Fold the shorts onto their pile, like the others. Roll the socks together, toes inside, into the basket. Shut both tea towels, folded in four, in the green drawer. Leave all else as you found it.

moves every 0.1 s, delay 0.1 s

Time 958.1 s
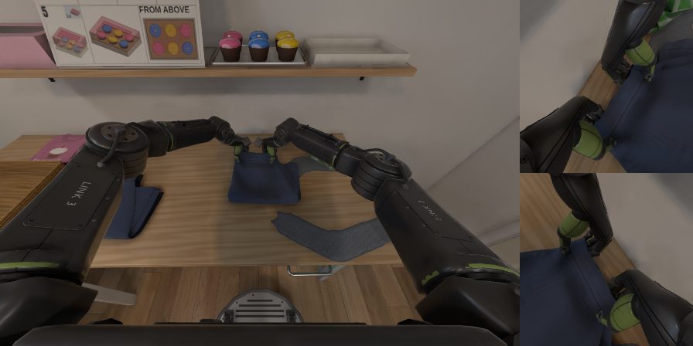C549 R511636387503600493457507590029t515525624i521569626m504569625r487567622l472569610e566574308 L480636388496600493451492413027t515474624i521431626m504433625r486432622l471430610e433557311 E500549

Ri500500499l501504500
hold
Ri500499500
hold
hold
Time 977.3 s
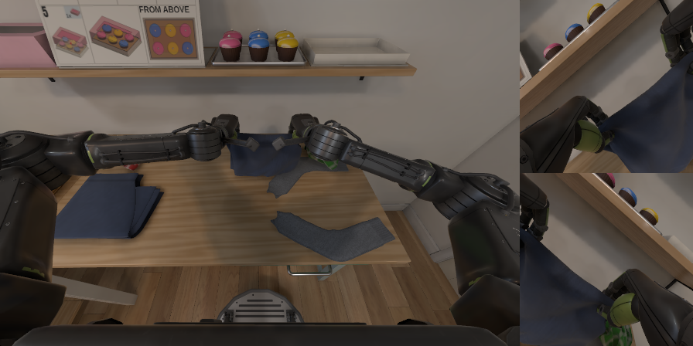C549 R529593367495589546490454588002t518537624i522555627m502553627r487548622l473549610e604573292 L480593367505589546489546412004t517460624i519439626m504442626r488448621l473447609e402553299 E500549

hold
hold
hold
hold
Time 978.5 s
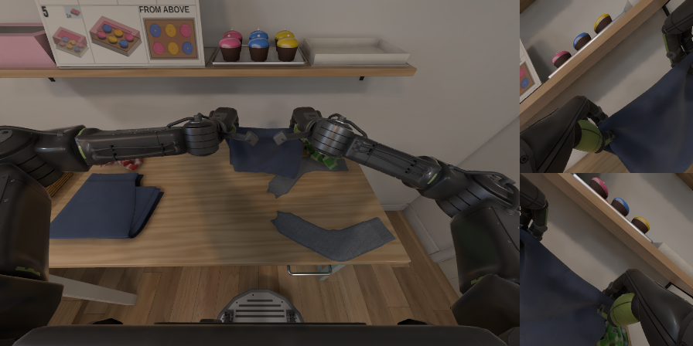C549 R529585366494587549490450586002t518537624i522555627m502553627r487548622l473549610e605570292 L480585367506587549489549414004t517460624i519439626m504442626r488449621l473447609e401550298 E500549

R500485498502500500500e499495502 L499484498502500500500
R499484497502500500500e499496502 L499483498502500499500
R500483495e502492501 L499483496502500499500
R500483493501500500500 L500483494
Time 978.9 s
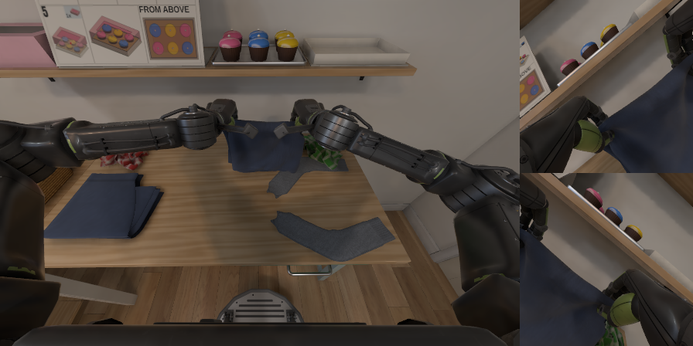C549 R529579366494586551490448585002t518537624i522555627m502553627r487548622l473549610e604568293 L480579367507586551489551415004t517460624i519439626m504442626r488449621l473447609e400548297 E500549

R500482493501500500500 L500483492501500500500
R500482493501500501500 L500482492
R500483493 L500482493501500500500
R500484493501500500500 L500484493
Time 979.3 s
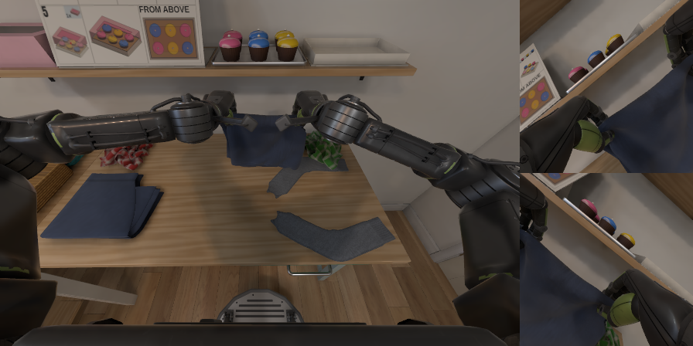C549 R529572363494585552491447585002t518537624i522555627m502553627r487548622l473549610e605565293 L480572364507585552489553416004t517460624i519439626m504442626r488449621l473447609e399545297 E500549

R500489495 L500490495
hold
L500498499
hold
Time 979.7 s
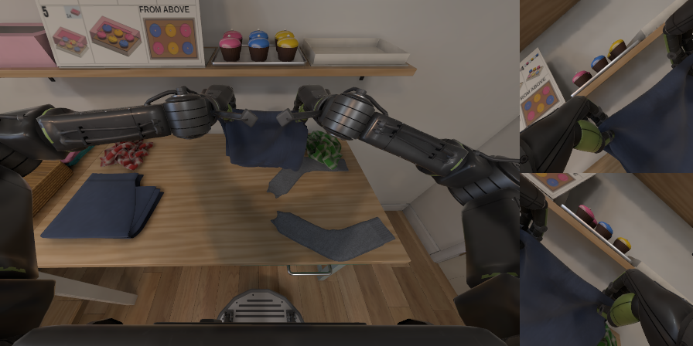C549 R529569362494585553490447584002t518537624i522555627m502553627r487548622l473549610e605563294 L480569363507585552489553416004t517460624i519439626m504442626r488449621l473447609e399543296 E500549

hold
E509501
E533504
E566508
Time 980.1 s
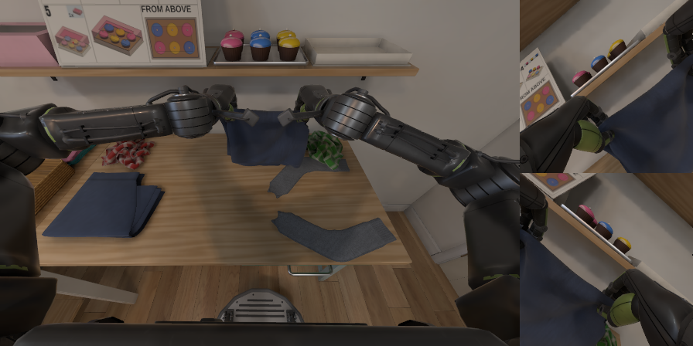C549 R531569362495585553492447584002t518537624i522555627m502553627r487548622l473549610e606563292 L483569363508585552487553416004t517460624i519439626m504442626r488449621l473447609e401543298 E501549

E599512
E621514
E629515
E620514
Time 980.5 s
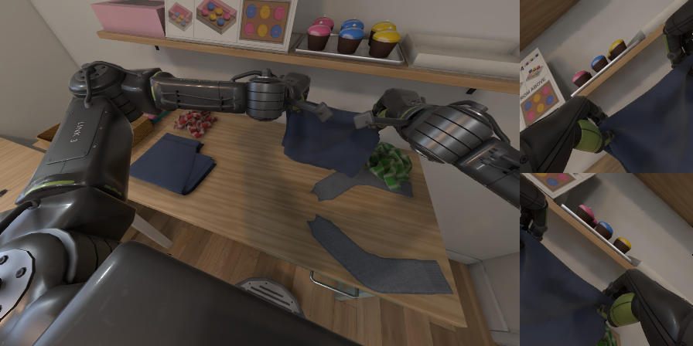C552 R590568333520585549532447578002t518537624i522555627m502553627r487548622l473549610e623562236 L548568357531585542449553432004t517460624i519439626m504442626r488449621l473447609e445541338 E529552

E596511
E560507
hold
hold
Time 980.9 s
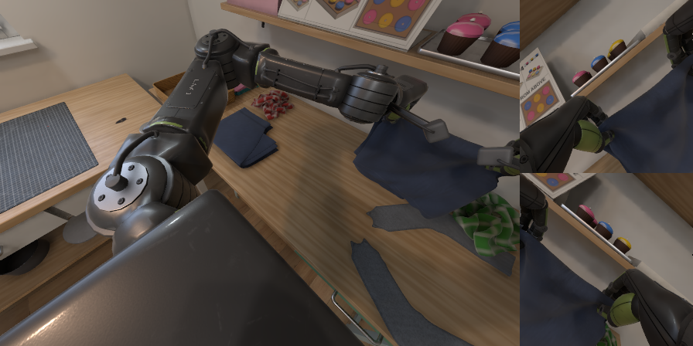C554 R618567300534585540556447564002t518537624i522555627m502553627r487548622l473549610e619561197 L586567336543585530430553451004t517460624i519439626m504442626r488449621l473447609e482541350 E547554

hold
hold
hold
hold
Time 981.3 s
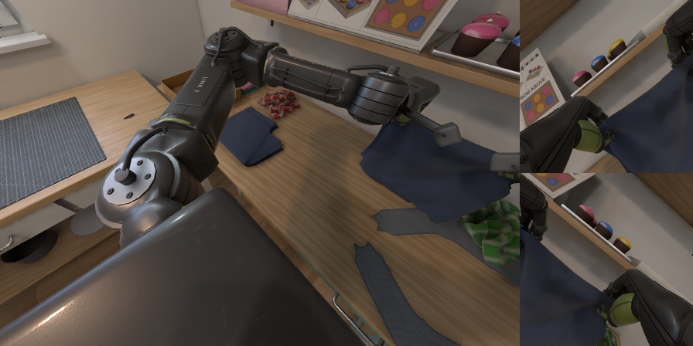C554 R620567297535585540557447563002t518537624i522555627m502553627r487548622l473549610e618561195 L588567334544585529429553453004t517460624i519439626m504442626r488449621l473447609e484541351 E549554

hold
hold
B500505501
B500513504
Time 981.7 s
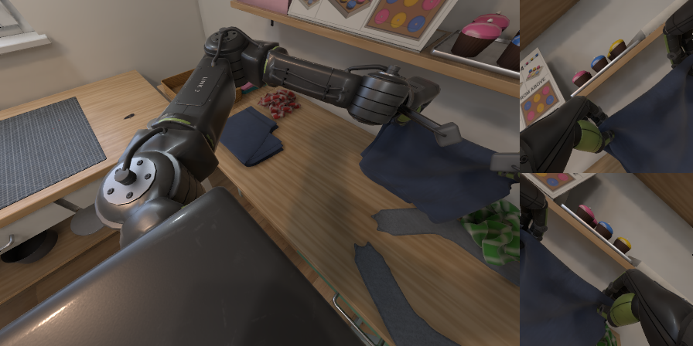C554 R620567297535585540557447563002t518537624i522555627m502553627r487548622l473549610e618561195 L588567334544585529429553453004t517460624i519439626m504442626r488449621l473447609e485541351 E549554

B499523507
B498532510
B498539512
B498546514
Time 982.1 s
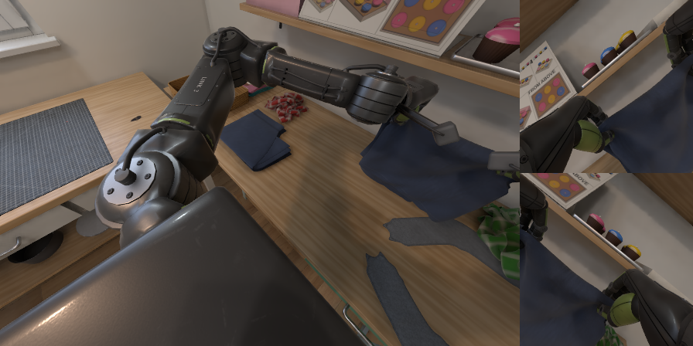C554 R619567298535585540557447563002t518537624i522555627m502553627r487548622l473549610e619561194 L587567335544585530429553453004t517460624i519439626m504442626r488449621l473447609e485541350 E549554

B497552516
Rr500499500 B497556517
B497559518
B497562519
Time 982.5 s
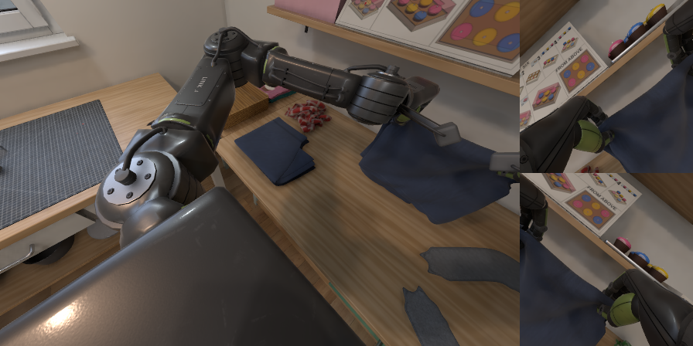C554 R619567297535585540557447563002t518537624i522555627m502553627r487548622l473549610e620561192 L588567334544585529429553453004t517460624i519439626m504442626r488449621l473447609e487541349 E549554

B496564520
B496563520
B497561519
B497558517
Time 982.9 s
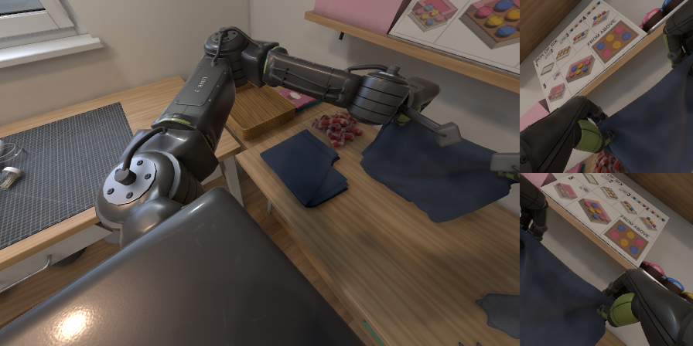C554 R620567297535585539557447563002t518537624i522555627m502553627r487548622l473549610e619561194 L588567334544585529429553453004t516460624i519439626m504442626r488449621l473447609e485541350 E549554

B497554516
B497548515
B498542513
B499534511
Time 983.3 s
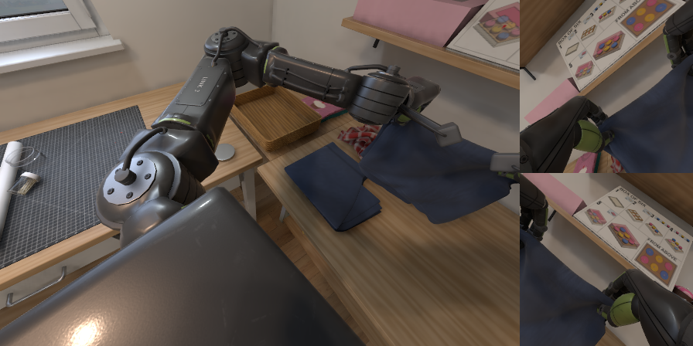C555 R620567297536585539557447563002t518537624i522555627m502553627r487548622l473549610e620561191 L588567334544585529429553453004t516460624i519439626m504442626r488449621l473447609e487541348 E549554

B499526508
B499518506
B500509503
hold
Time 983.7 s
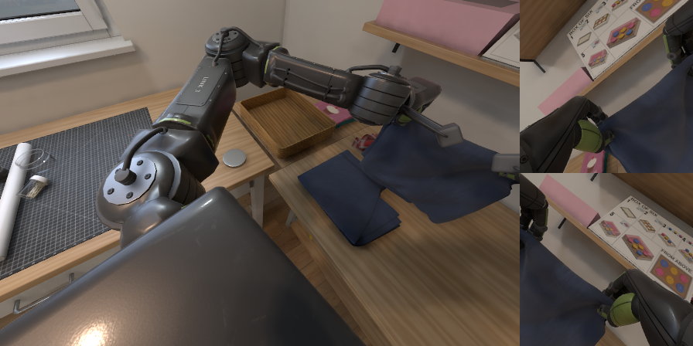C555 R620567296536585539557447563002t518537624i522555627m502553627r487548622l473549610e619561193 L588567334544585529429553453004t516460624i519439626m504442626r488449621l473447609e486541349 E549554

hold
hold
hold
hold
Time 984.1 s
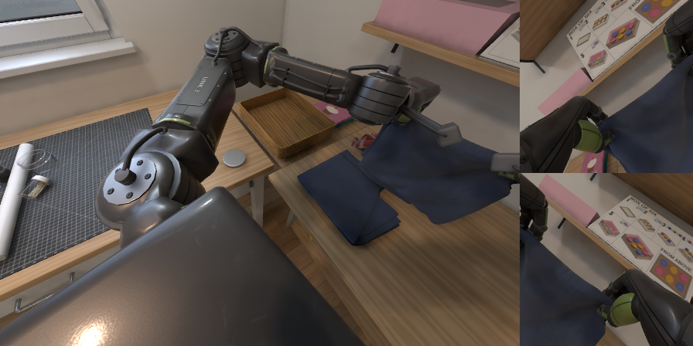C554 R620567297535585540557447563002t518537624i522555627m502553627r487548622l473549610e618561195 L588567334544585529429553453004t516460624i519439626m504442626r488449621l473447609e484541351 E549554

hold
hold
hold
hold
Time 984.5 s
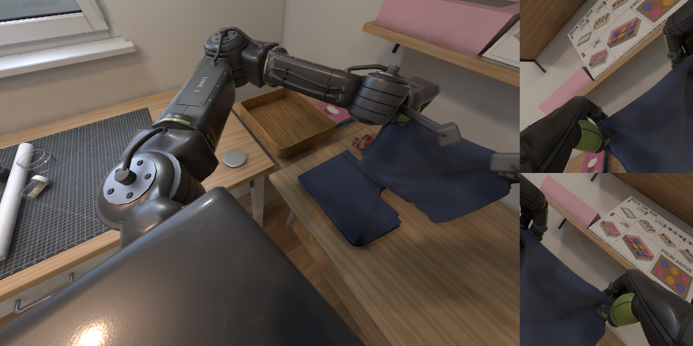C554 R620567297535585539557447563002t518537624i522555627m502553627r487548622l473549610e619561194 L588567334544585529429553453004t516460624i519439626m504442626r488449621l473447609e485541351 E549554

E496500
E476498
E445496
E413493
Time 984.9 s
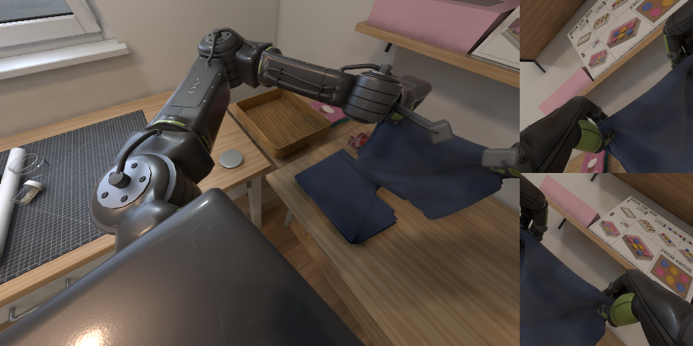C554 R613567307532585542551447567002t518537624i522555627m502553627r487548622l473549610e621561205 L579567341541585533434553447004t516460624i519439626m504442626r488449621l473447609e474541349 E544554

E393491
E391491
E409493
E442496
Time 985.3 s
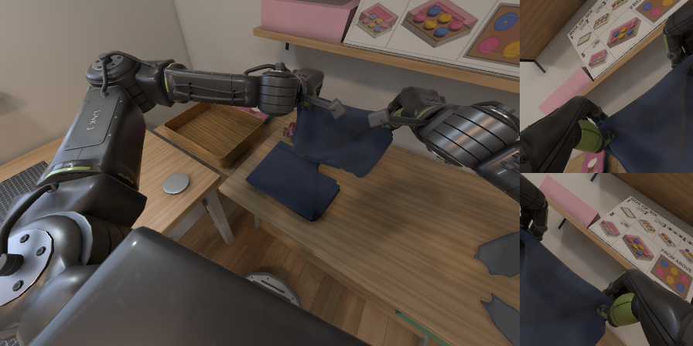C552 R569568347510585552517447583002t518537624i522555627m502553627r487548622l473549610e620562258 L523568363523585548463553424004t516460624i519439626m504442626r488449621l473447609e425542325 E518552

hold
hold
hold
hold
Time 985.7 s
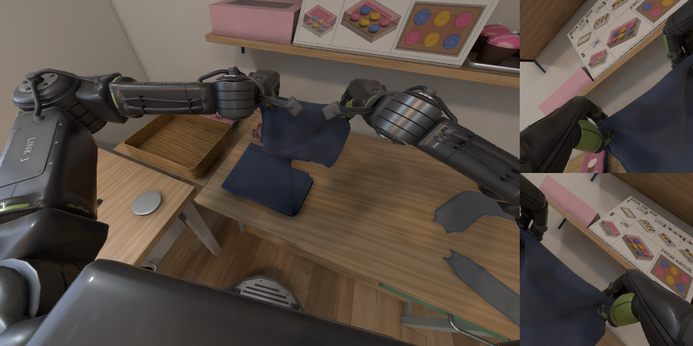C552 R557568354505585553509447584002t518537624i522555627m502553627r487548622l473549610e617562270 L510568365518585550471553420004t516460624i519439626m504442626r488449621l473447609e416542317 E513552

hold
hold
hold
R496499503500501500500 L497499505500501500500
R493500507500502500500 L494500511500502500500
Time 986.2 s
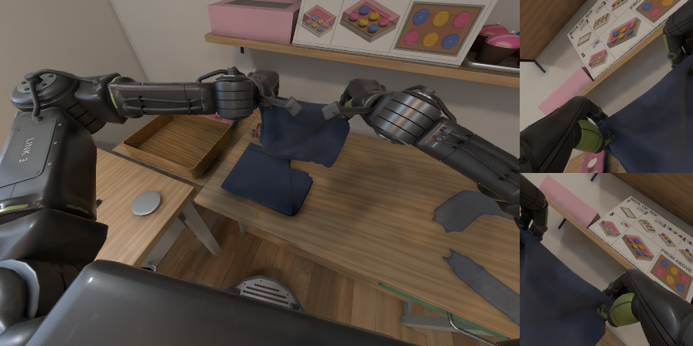C552 R557568354505585553509447584002t518537624i522555627m502553627r487548622l473549610e617562270 L510568365518585550471553420004t516460624i519439626m504442626r488449621l473447609e416542317 E513552

R491500509500503500500 L493500514500502500500
R492500509500503500500 L493500513500503500500
R493499509500503500500 L493499513500503500500
R492499508500502500500 L494499513500502500500
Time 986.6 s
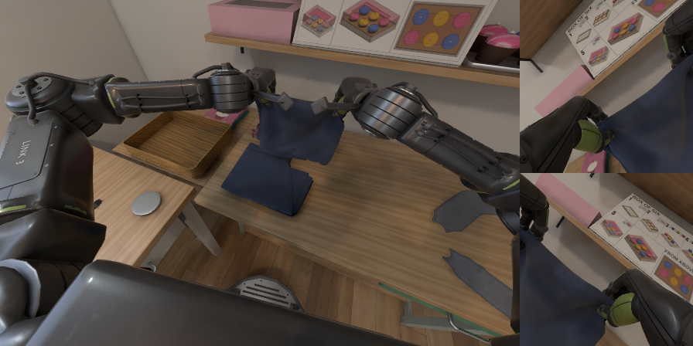C552 R554569358507585552512447584002t518537624i522555627m502553627r487548622l473549610e612562275 L507569371520585549468552421004t516460624i519439626m504442626r488449621l473447609e414543316 E513552

R492500508499502500500 L494499512500502500500
R493500508499503500500 L494500512499503500500
R493500508500503500500 L494500513499503500500
R493500508500503500500 L494500513500502500500
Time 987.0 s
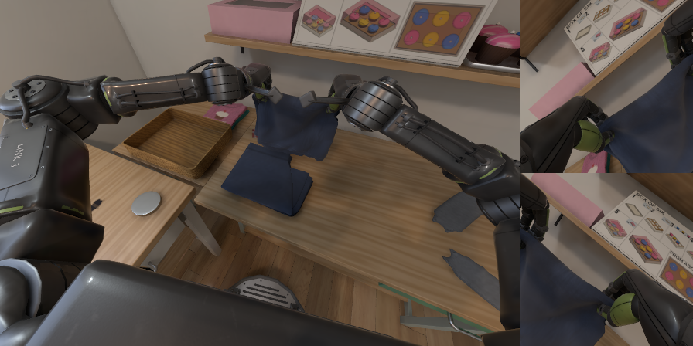C552 R551569362509586551516448584002t518537624i522555627m502553627r487548622l473549610e606562281 L505569377521586547464551422004t516460624i519439626m504442626r488449621l473447609e411544315 E513552

R493500509500503500500 L494500513500502500500
R492499509500502500500 L494500513500503500500e499497499
R493499508500502500500 L494499512500503500500
R493499508500503500500 L494498512500502500500
